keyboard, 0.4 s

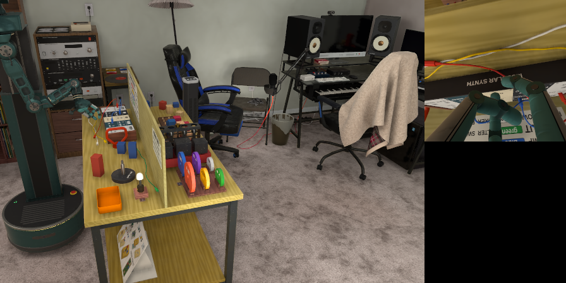R -720 900 2083, 55 82 17, 25 -36 90, 32, tips 0 30 106, 18 11 153, -19 11 153. Base. Camera 1792, 1 45 89, 100 -3 0

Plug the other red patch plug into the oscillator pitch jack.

> d3 s32 k14 q7 j5
